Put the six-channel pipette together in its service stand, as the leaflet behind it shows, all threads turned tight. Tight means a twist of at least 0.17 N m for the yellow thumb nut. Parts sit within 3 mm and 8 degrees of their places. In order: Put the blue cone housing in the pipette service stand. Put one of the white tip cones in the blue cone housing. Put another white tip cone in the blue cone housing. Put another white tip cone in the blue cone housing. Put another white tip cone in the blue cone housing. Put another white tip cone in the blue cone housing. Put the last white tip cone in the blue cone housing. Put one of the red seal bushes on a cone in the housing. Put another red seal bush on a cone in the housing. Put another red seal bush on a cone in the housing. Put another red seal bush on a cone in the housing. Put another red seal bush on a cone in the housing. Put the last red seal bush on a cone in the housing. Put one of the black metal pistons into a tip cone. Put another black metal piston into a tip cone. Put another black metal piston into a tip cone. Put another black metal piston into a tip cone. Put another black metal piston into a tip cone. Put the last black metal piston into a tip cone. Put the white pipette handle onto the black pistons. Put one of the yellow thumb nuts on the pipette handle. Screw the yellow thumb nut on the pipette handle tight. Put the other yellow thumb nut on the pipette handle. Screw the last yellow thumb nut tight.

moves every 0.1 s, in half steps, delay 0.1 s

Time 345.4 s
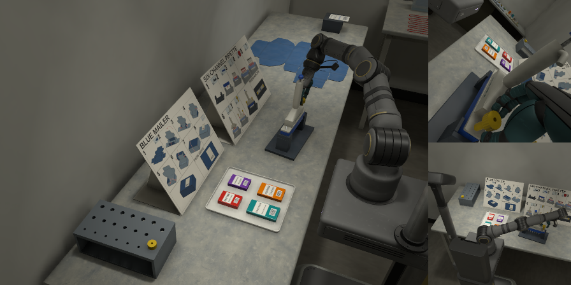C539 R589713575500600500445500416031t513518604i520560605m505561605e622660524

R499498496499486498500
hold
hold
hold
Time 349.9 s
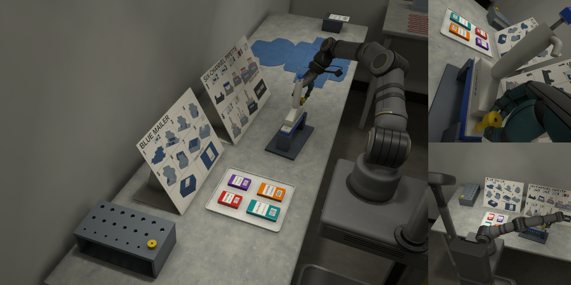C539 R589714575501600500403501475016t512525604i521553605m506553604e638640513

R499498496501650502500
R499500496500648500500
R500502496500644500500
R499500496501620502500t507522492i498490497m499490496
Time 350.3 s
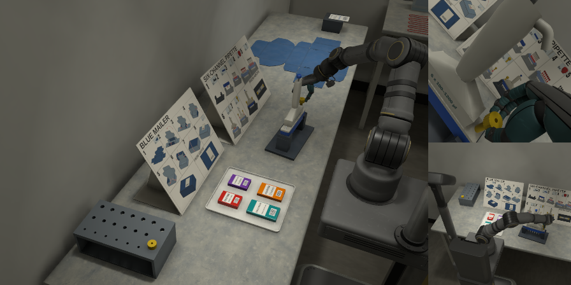C539 R589714575501600499416502554016t510525604i521553605m506553604e633625499

R499498498503578501500
Rt504513497i499494499m500494498
R496498500t499501500i500499500m500499500
R496500500500484500500t499499500i500500499m500501500
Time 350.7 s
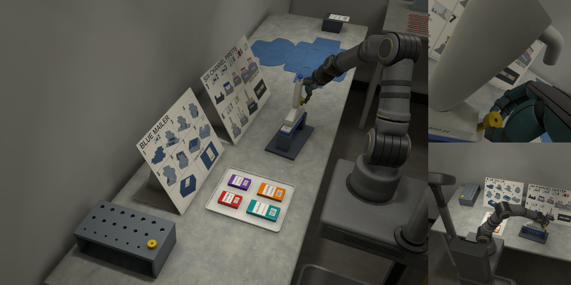C539 R589714575500600499447501585017t511524604i521554605m505553605e625621494

R496500500500442500500t499499500i500501500m500502500
R496500500500402500500t500499500i500502500m501502500
R498496501501374502500t500498500i500503500m501502500
R499494503501360502500t501495500i500505500m500505500
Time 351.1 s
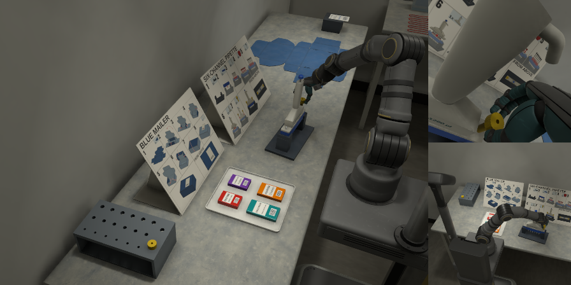C539 R589714575502600499422502563022t510522604i521556605m506556605e635627500

R501496504501356504500t502495499
R503498503501354502500t502496499
R503502501498352501500t502499500i499501500m500501500
R502502499498352501500t501501500
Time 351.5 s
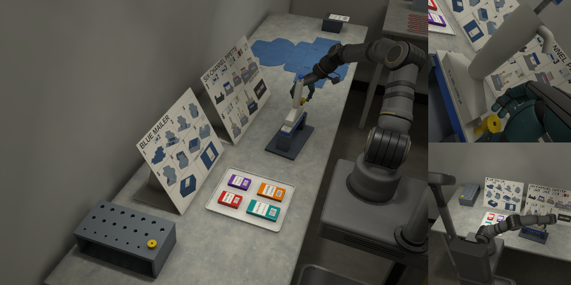C539 R588713575500600501401500487031t512517604i521560605m506561605e638642514

R502504499497354499500
R501502497497368499500t500501500
R500502496499408498500
hold
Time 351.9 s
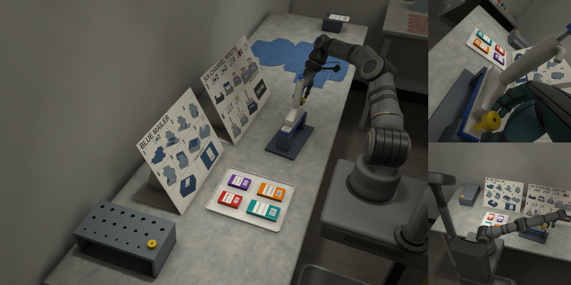C539 R589714576499600500439500421031t513518604i520560605m506561605e623660524

R499498496499482498500
hold
hold
hold
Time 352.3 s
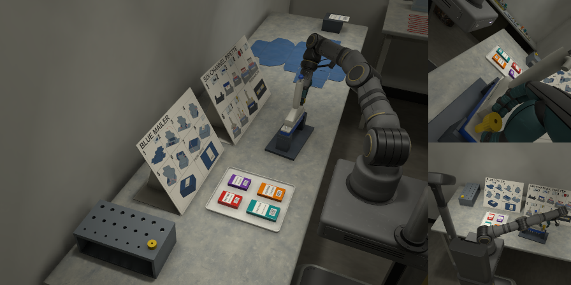C539 R589714575500600500450500413030t513518604i520560605m506561605e621662525

Rm500499500
R500500500t500506500i500494500m500494500
Rt500511500i500489500m500489500
R500500500500506500500t500504500i500496500m500497500
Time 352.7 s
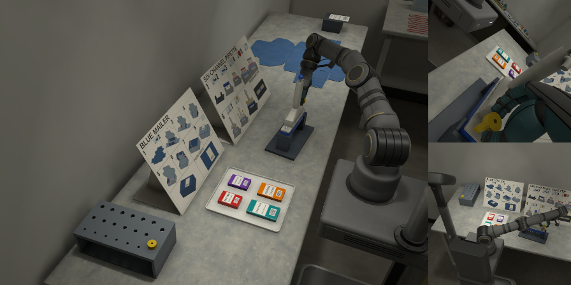C539 R589714575500600500450500413021t513522604i520555605m506556605e621662525

R498500501500544500500t501505499i500499499m500498499
R498500501502590499500t501514496i499496498m499495497
R500500500500626500500t502522492i498491497m499491496
R499498496500642500500i498489497
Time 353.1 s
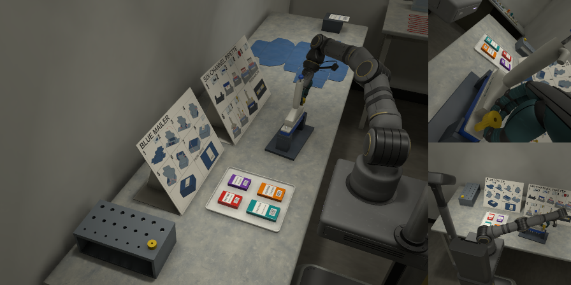C539 R589714576501600501422501437016t512525604i520555605m505553604e631653521

R499498496501648502500t504521492i498487496m500491497
R499498496501648502500
R500500496501650502500
R500500496498648501500t506522492i498489497
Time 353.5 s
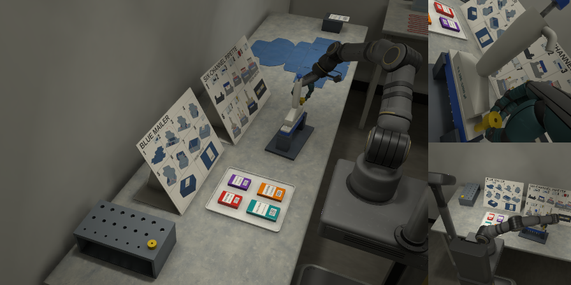C539 R589714576501600500400501504015t510525604i520554605m505552604e639639511

R500502496498646501500
R499502496500638500500
R499500496503604501500
R497498497503560501500t506519494i499491497m499493497
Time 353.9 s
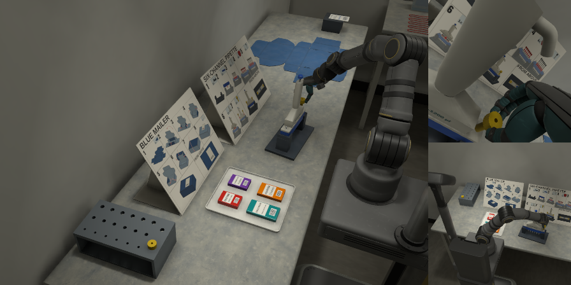C539 R589714575501600499438501579016t510525604i519554605m505553605e628622496

Rt503508498i500496499m500497499
R496500500500504500500t500499500i499500500m501500500
R496502500499468498500i500501500m501501500
R496500500499426498500t500498500i500502500m500502500
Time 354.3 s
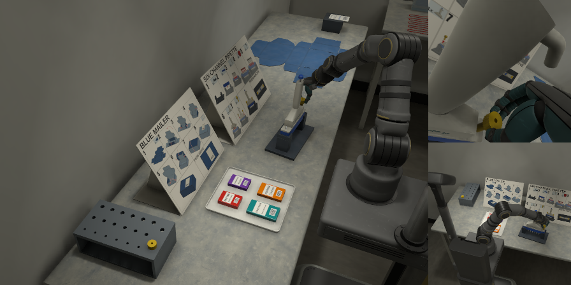C539 R589714575501600500444501583019t509523604i519555605m506554605e626622494

R496500500500388500500t501498500i500502500m500502500
R498496501501366502500t501496500i500504500m500504500
R499496503501358504500t502495500m500505500
R501496504500354504500t503496500i500503500
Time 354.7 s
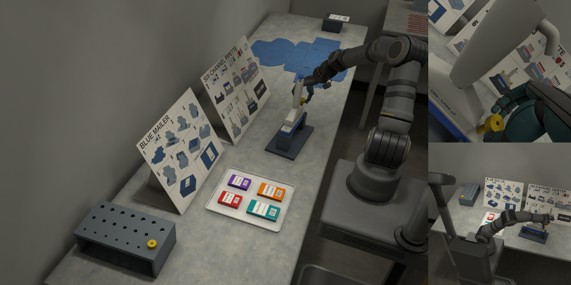C539 R588714575501600500405501530027t511519604i520559605m506558605e638631505

R503498501499352503500t503497500
R503500501498352501500t502500500
R502502499499354498500
R501502497499354498500
